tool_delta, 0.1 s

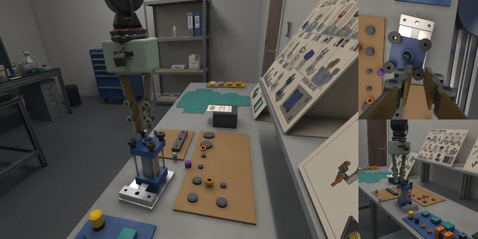R -125 263 546, 0 100 0, -96 0 29, 23. Camera 1248, -2 42 91, 100 5 0

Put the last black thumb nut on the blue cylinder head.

R500500500500500541491
